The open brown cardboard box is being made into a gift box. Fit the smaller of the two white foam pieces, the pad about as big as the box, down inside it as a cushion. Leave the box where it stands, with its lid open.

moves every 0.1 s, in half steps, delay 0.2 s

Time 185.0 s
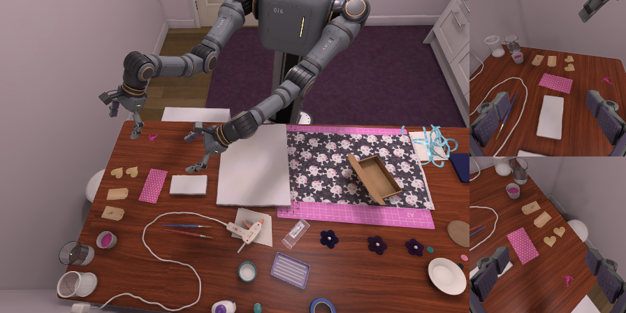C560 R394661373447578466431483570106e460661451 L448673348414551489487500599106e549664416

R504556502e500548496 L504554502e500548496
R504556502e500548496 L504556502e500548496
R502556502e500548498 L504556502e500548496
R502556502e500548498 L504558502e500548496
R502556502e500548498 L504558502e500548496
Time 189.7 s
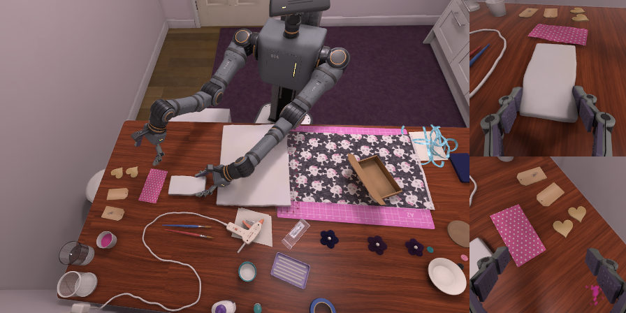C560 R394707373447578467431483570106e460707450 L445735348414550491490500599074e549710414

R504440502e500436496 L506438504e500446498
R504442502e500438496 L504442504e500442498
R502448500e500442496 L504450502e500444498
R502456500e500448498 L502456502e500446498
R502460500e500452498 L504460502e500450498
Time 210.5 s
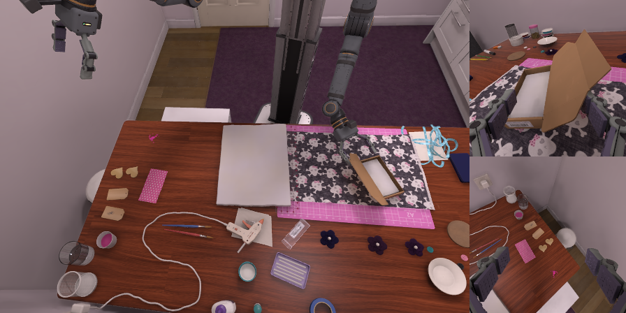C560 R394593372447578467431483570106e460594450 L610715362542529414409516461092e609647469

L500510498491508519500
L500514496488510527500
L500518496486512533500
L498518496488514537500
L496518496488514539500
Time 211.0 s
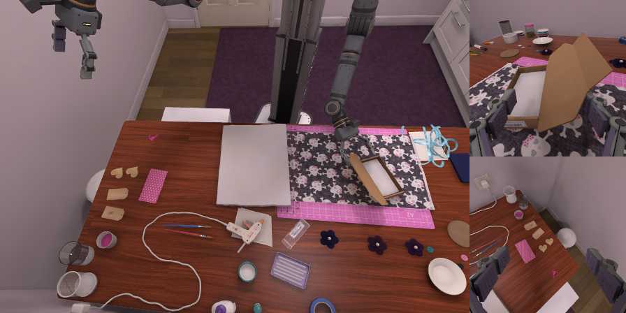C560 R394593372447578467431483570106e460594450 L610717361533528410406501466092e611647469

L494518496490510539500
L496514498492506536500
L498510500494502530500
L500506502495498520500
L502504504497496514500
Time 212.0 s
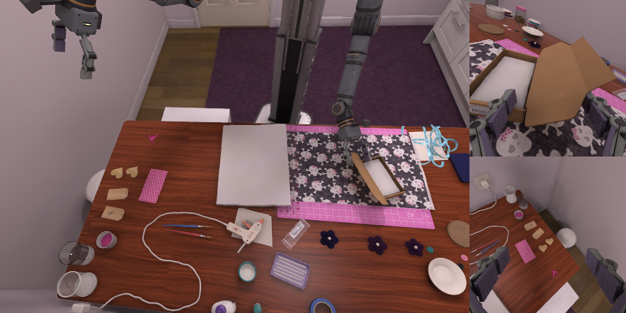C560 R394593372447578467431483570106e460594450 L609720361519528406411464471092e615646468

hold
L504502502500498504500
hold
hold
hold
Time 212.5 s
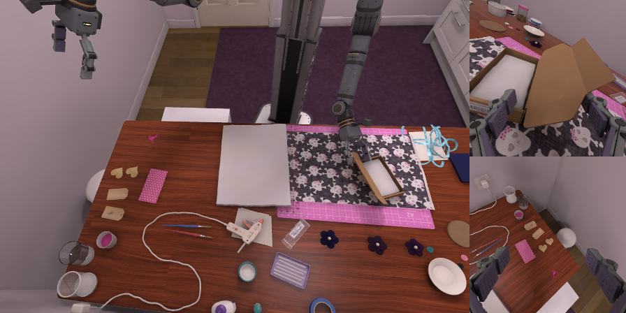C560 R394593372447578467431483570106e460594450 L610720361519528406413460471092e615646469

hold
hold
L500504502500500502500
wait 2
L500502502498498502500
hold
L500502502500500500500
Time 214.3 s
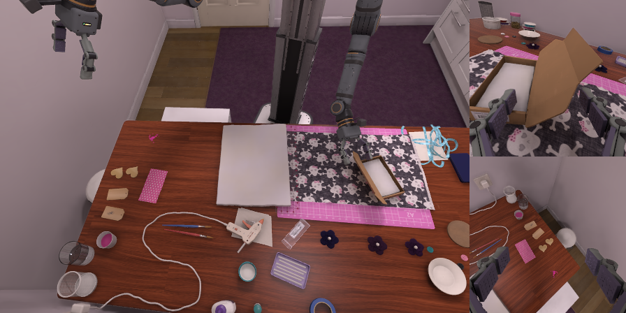C560 R394593372447578467431483570106e460594450 L608721364520529406404486475092e615646471

L488480569513498489500
L494460558517496491500
L503434540520496495500
L508420531522496497500
L509422521520496499500
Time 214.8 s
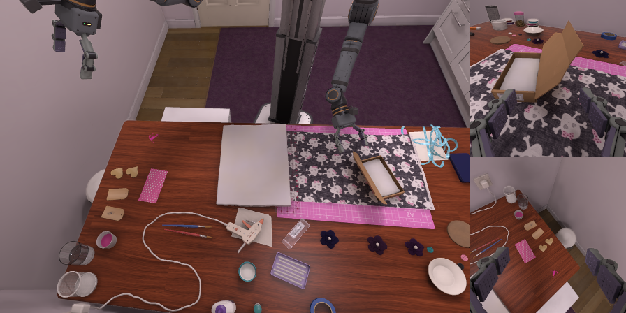C560 R394593373447578467431483570106e460593450 L606715377525537411404497472092e617643486

L505438514516498499500
L503462508
hold
hold
hold
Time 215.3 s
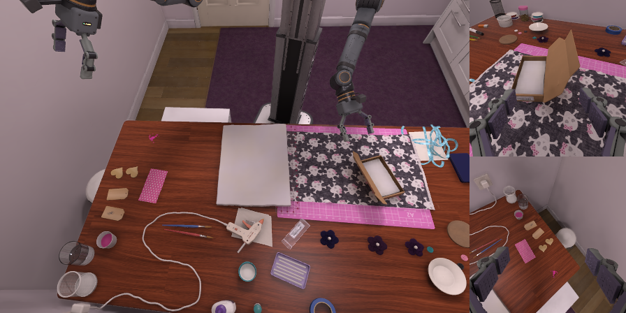C560 R394593372447578467431483570106e460593450 L607703380526547416404500471092e623638493

hold
hold
hold
hold
hold
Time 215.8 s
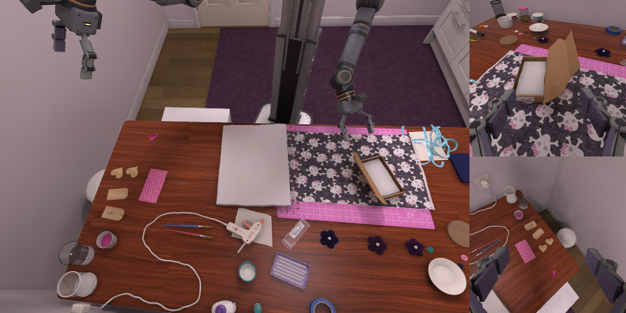C560 R394593372447578467431483570106e460593450 L607702380526547415404501471092e623638493

hold
hold
hold
hold
hold
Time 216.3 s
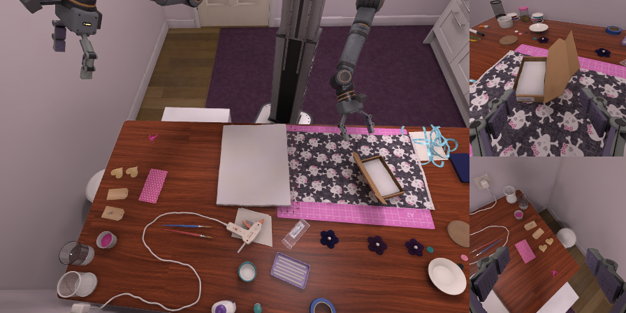C560 R394593372447578467431483570106e460593450 L607702380526547415404501471092e623638493

done
